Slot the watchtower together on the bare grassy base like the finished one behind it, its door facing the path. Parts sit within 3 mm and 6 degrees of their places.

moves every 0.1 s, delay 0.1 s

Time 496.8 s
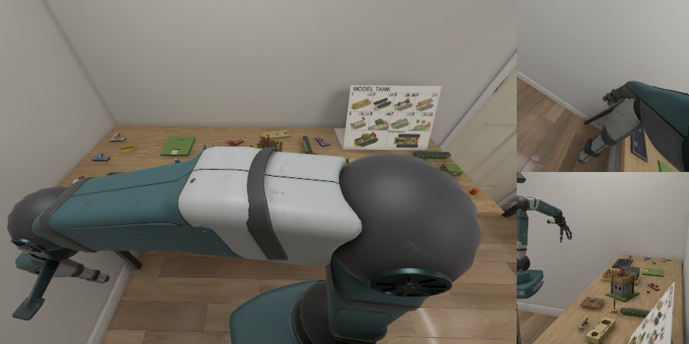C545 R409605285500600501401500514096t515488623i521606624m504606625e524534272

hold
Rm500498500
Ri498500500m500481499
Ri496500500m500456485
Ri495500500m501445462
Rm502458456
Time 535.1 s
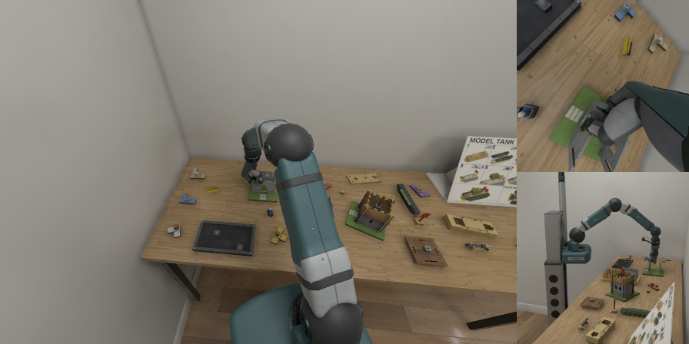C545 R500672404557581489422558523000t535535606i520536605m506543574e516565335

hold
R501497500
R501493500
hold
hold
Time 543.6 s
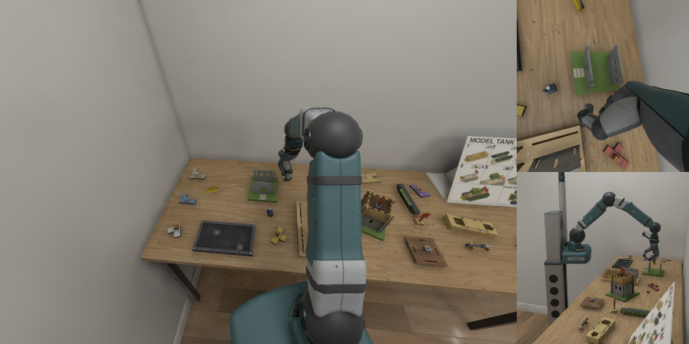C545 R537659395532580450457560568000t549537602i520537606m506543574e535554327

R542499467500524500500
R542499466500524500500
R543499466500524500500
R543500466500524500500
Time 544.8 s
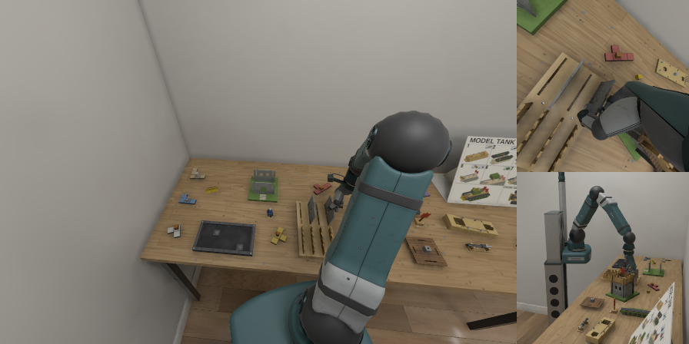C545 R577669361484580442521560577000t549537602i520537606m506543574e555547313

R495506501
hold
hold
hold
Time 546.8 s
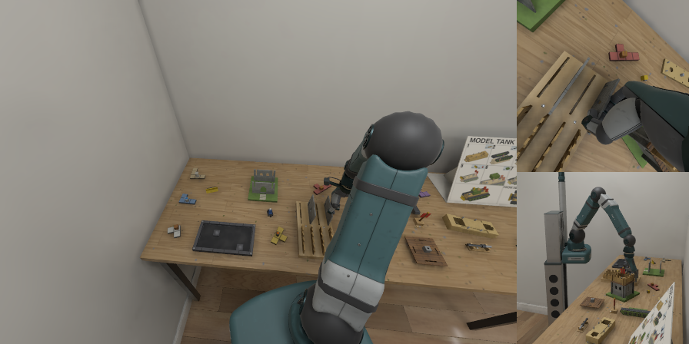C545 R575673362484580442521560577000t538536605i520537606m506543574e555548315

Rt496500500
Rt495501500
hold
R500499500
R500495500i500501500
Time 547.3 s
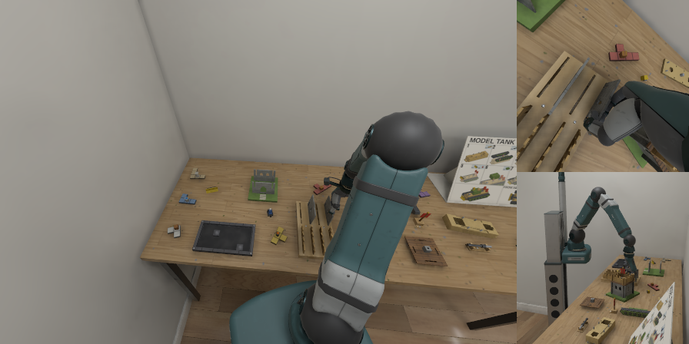C545 R575673362484580442521560577000t535536606i520537606m506543574e555548315

R500490500
R500482500
R499473501
R491466505
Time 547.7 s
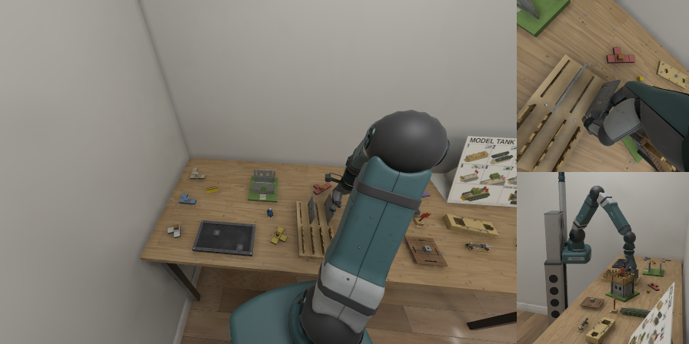C545 R575666362484580442521560577000t535537606i520538606m506543574e554546312

R481464511
R470468518
R462476522
R457484524
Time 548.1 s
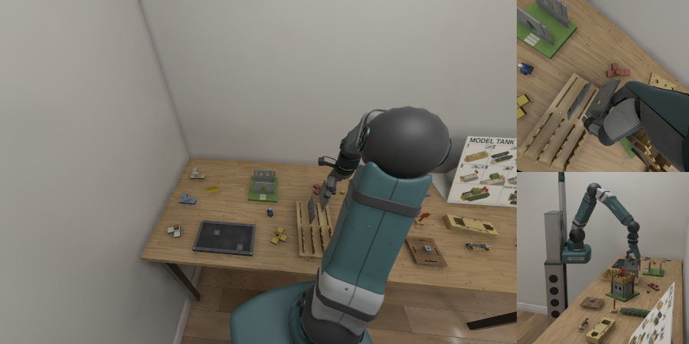C545 R565652368485580442521560577000t535537606i520538606m506543574e548542306

R455491525499501500500
R454496526
R454498526
R454498526
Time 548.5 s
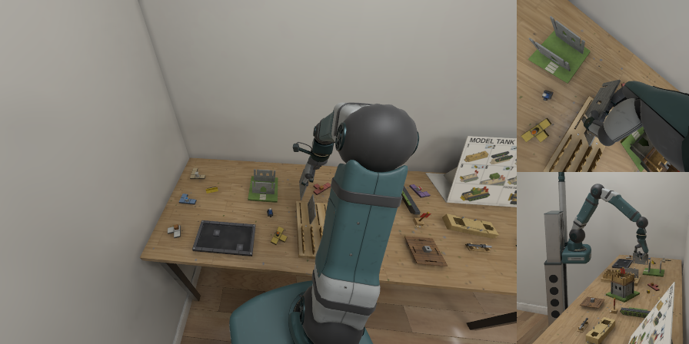C545 R545648379484580441521561577000t535537606i520538606m506543574e541543310

R453498526
R454498526500501500500
R454498526
R454498526
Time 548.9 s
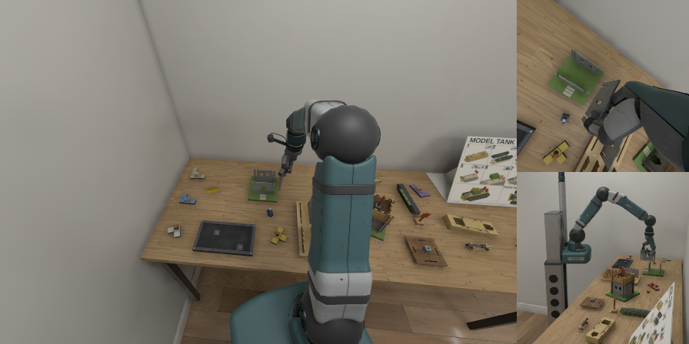C545 R524647390484579441522561576000t535537606i520538606m506543574e534547318

R454498525
R457500524
R462503522500501500500
R475508514
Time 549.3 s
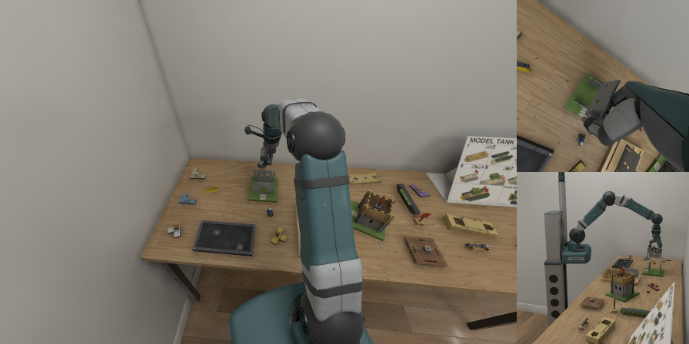C545 R505647401484579441522561576000t535537606i520538606m506543574e526554326

R489512506
R497508502
hold
hold
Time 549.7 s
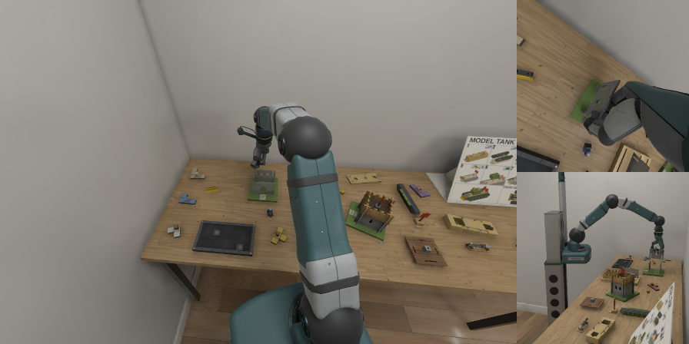C545 R499651404483579441522561576000t535537606i520538606m506543574e522559331

hold
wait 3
R501501500500499500500
R502503499
R502504499501499500500
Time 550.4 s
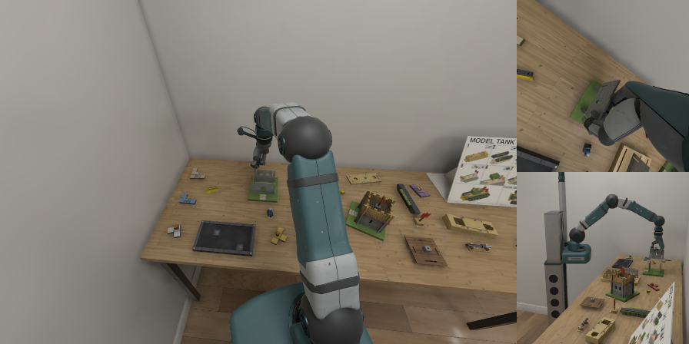C545 R500651404484579441522561576000t535537606i520538606m506543574e522559331

R503504499502498500500
R503504499
R501505499501499500500
R500505500
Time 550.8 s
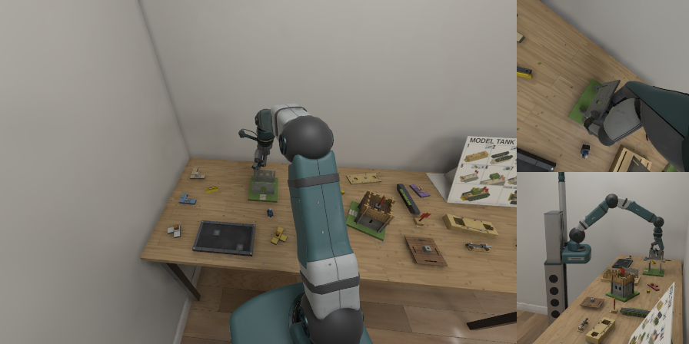C545 R501653404485580442520560577000t535537606i520538606m506543574e523559330

R500505500
R500505500
R500505500
R499505500
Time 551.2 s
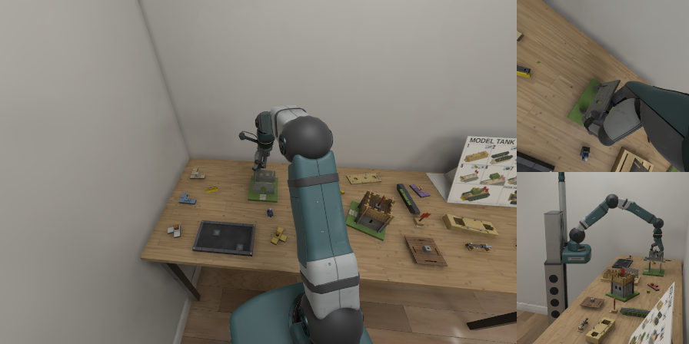C545 R501655404485580443520559578000t535537606i520538606m506543574e523559331

R499506500
R499506500
R500505500
R500505500
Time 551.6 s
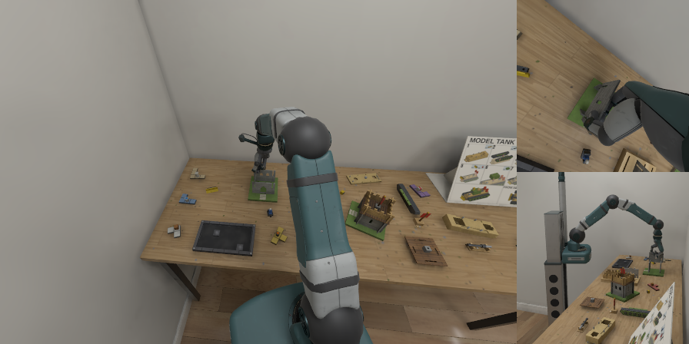C545 R500658404485580443520559578000t535537606i520538606m506543574e522560332

R500506500
R499505500
R499505500
R499505500
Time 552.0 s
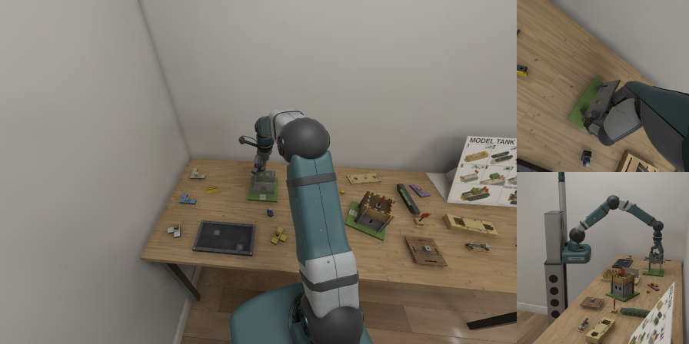C545 R500660404485580442520559578000t535537606i520538606m506543574e522561332

R499505500
R500505500
R500505500
R500505500
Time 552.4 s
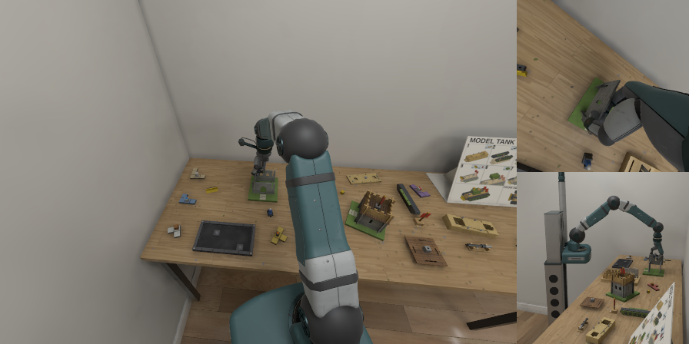C545 R500662404485580443520559578000t535537606i520538606m506543574e522562333

R499505500
R499504500
hold
hold
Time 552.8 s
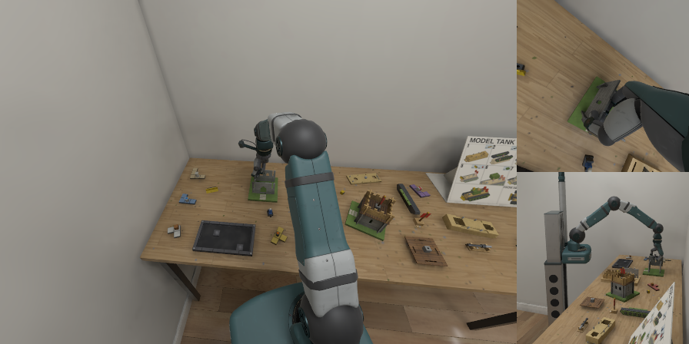C545 R500664404485580442520559578000t535537606i520538606m506543574e521563334

hold
R500501500
R500503500
R500505500
R500506500
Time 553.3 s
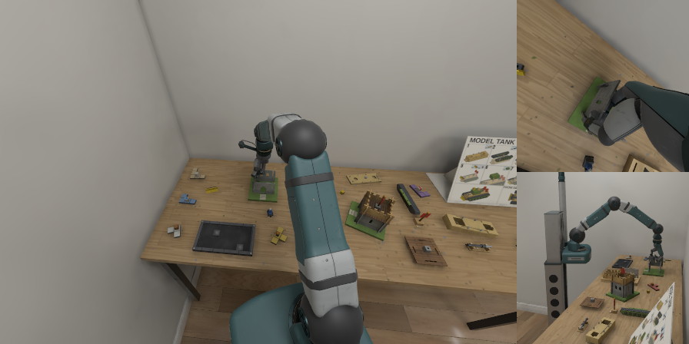C545 R500665404485580443520559578000t535537606i520538606m506543574e521563334

R499506500
R499507500
R500507500
R500506500
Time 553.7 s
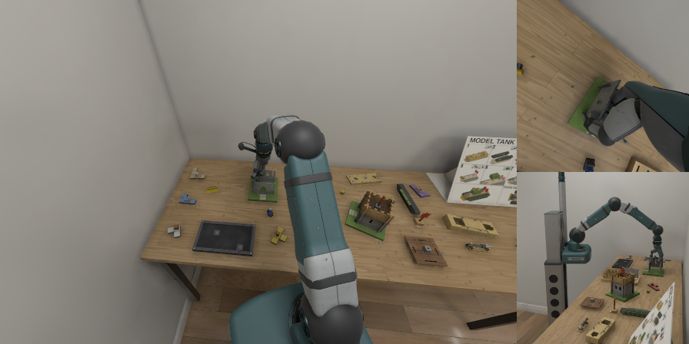C545 R499668404485580443520559578000t535537606i520538606m506543574e521564335

R500506500
R500506500
R500506500
R500505500
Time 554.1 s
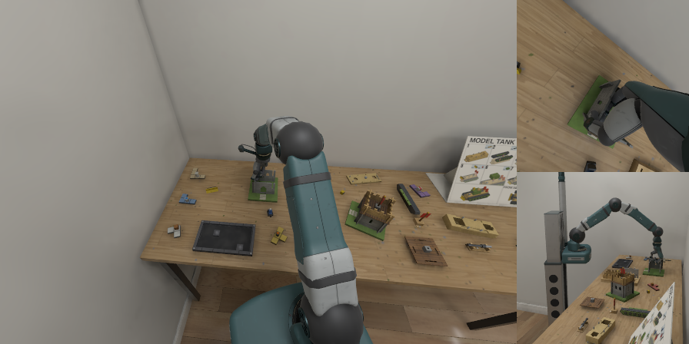C545 R499670404485580443520559578000t535536606i520538606m506543574e521565336

R500505500
R500504500
hold
hold
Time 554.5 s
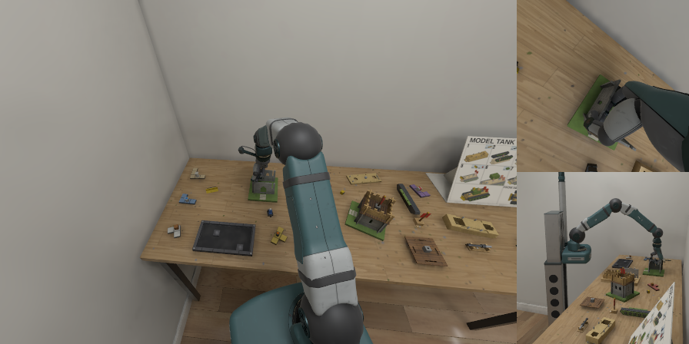C545 R499672404485580443520559578000t535536606i520538606m506543574e521566337

hold
Rt504501498
Rt504501499
Rt504500499
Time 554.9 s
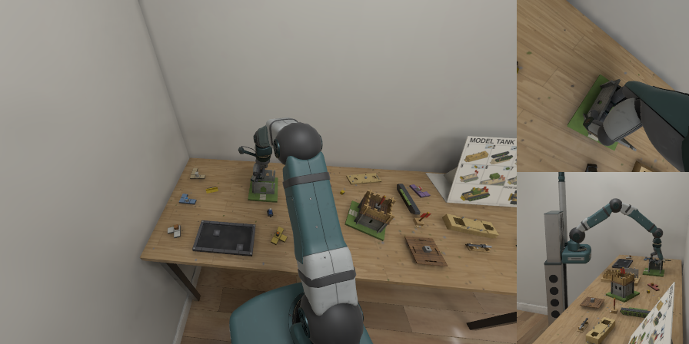C545 R499672404485580443520559578000t537537605i520538606m506543574e521566337

Rt504500499
Rt504500499
Rt504500499
Rt504500498i500501500
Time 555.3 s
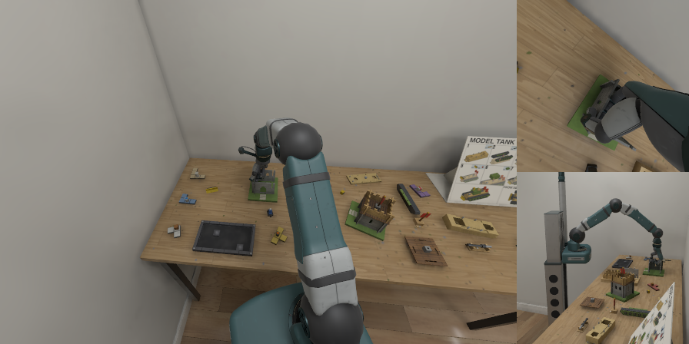C545 R499672404485580443520559578000t542537604i520538606m506543574e521566337

Rt504500498
Rt504500498
Rt504500499
hold
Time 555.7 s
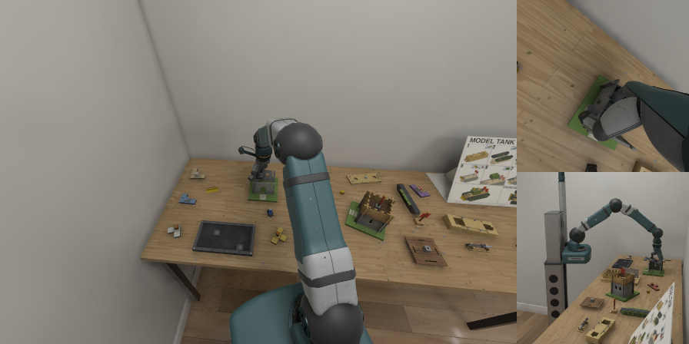C545 R499672404485580443520559578000t547537602i520539606m506543574e521566337

hold
R501494500
R502486500
R503475499
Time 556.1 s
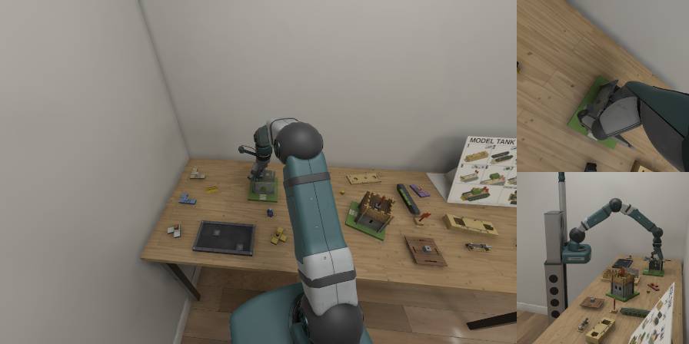C545 R499670404485580443520559578000t549537602i520539606m506543574e521566336

R505468496
R518473487
R533485478
R541493473
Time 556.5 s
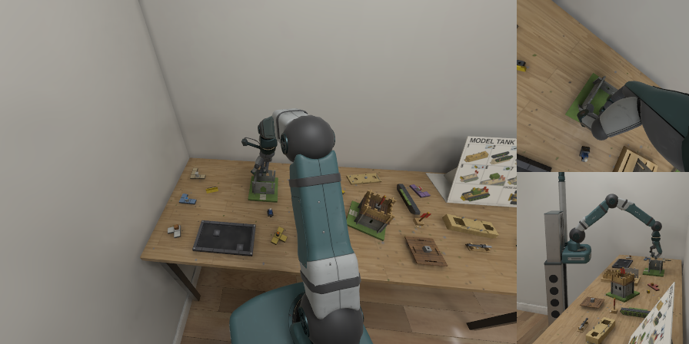C545 R505659400485581443520559578000t549537602i520539606m506543574e524559331

R543498471499500500500
R543500470
R544500470499500500500
R544500470
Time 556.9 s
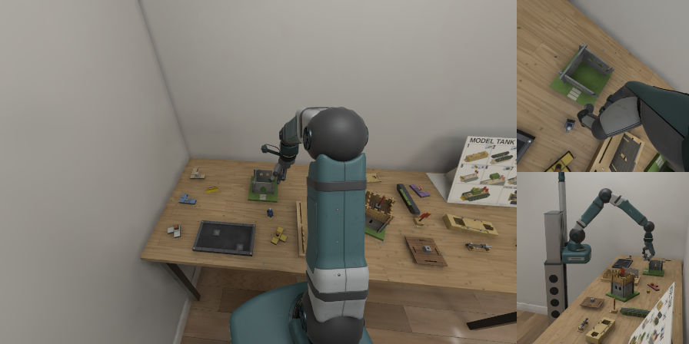C545 R524658387485580443520559578000t549537602i520539606m506543574e532550321

R544500470
R543500471
R543500471499500500500
R543501471
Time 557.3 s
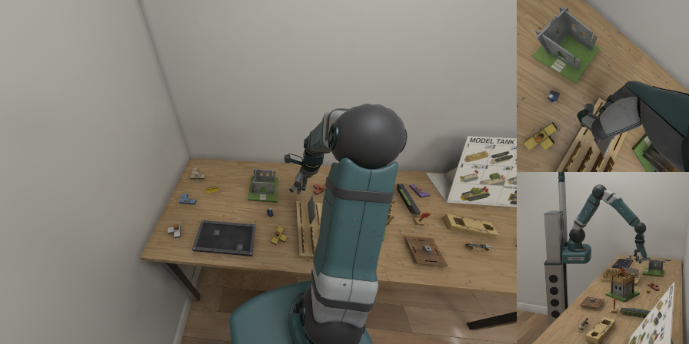C545 R543658374485580442520560578000t549537602i520539606m506543574e539544313

R540504473
R528513482500500500500
R514523491
R505527497
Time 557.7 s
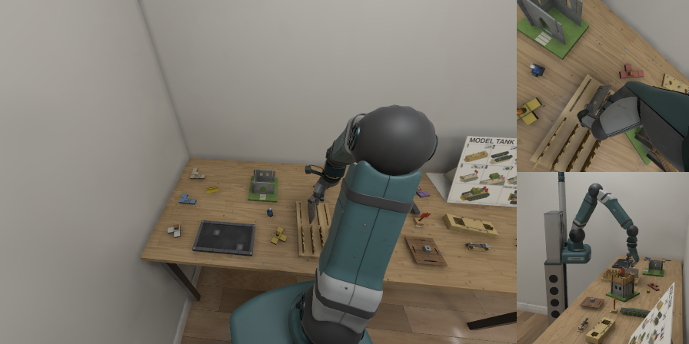C545 R558662364484580442521560577000t549537602i520539606m506543574e545542308

R500524499
R496518500
R494512502
R496506502
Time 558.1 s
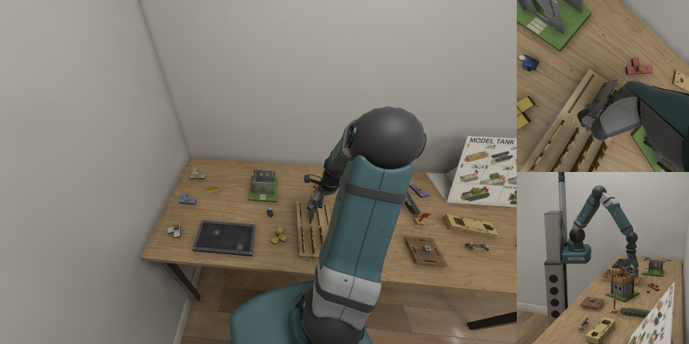C545 R558672363484580442521560577000t549537602i520539606m506543574e547546314

hold
hold
hold
hold
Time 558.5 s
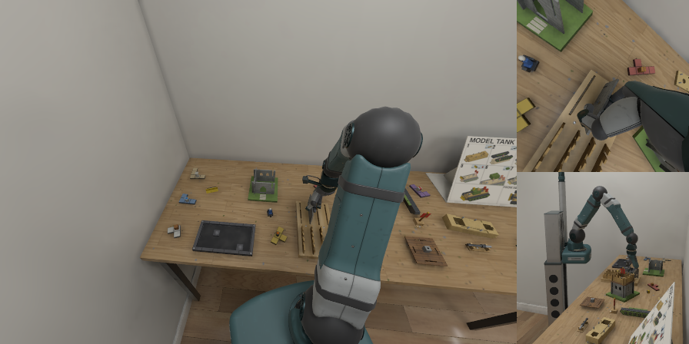C545 R557673364485580442521560577000t549537602i520539606m506543574e547547315

Rt497500501
Rt496500501
Rt496500501
Rt496500501
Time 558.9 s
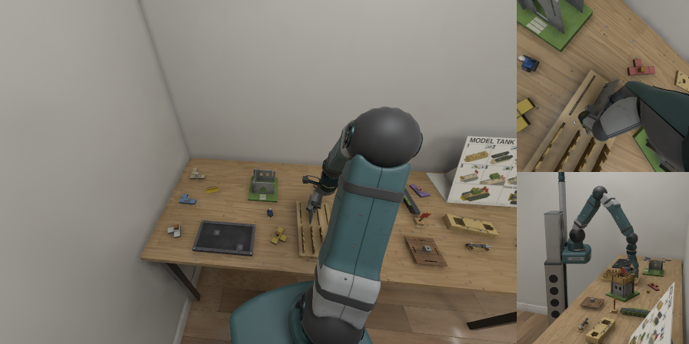C545 R557673364485580442521560577000t546537602i520539606m506543574e547547315

Rt496500501
Rt496500501
Rt496500501
Rt496500501
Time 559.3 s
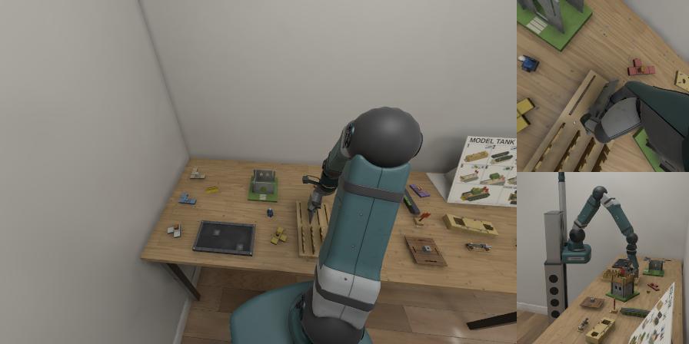C545 R557673364485580442521560577000t541537604i520539606m506543574e547547315

Rt496500501
Rt496500501
Rt496500501
Rt496501501
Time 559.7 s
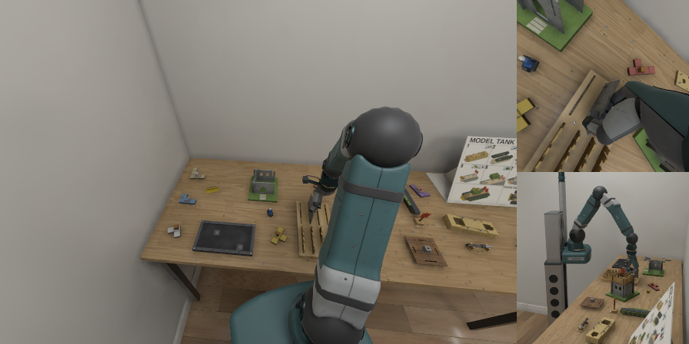C545 R557673364485580442521560577000t537537605i520539606m506543574e547547315

Rt496501500
Rt496501500
R500499500t495501500
R500495500t496501500i500501500
R500489500
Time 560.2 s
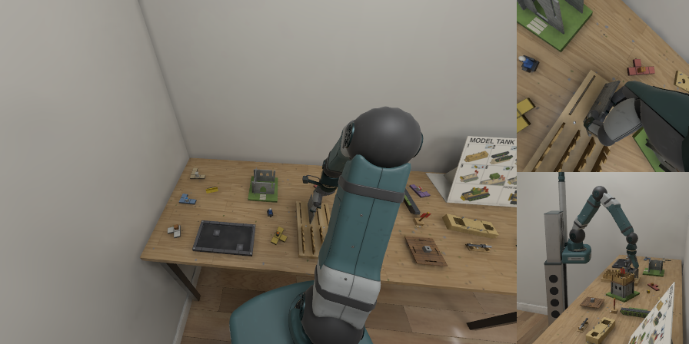C545 R557672364484580442521560577000t534537606i520539606m506543574e547546315

R500481500
R498474501
R491469509
R482469519
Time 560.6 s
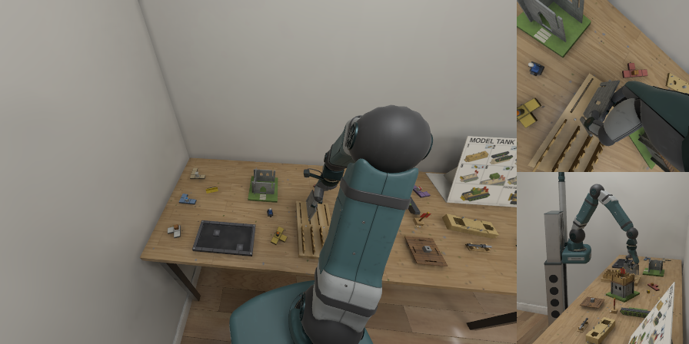C545 R556663364484580442521560577000t534537606i520541606m506543574e546543310

R472476529499501500500
R466485535
R464489538
R464489537
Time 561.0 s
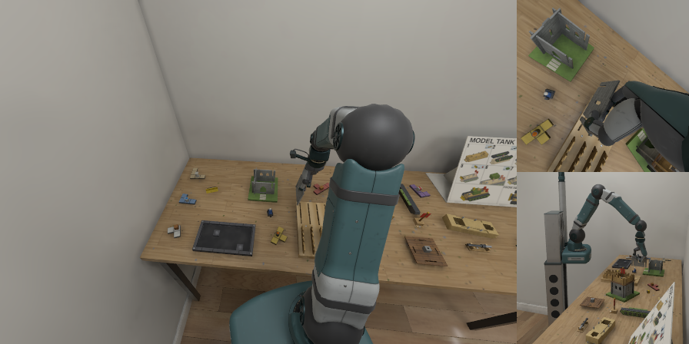C545 R543653378484580442521561577000t534537606i520541606m506543574e541544311

R463489537500501500500
R464490537
R466492536500501500500
R469495532
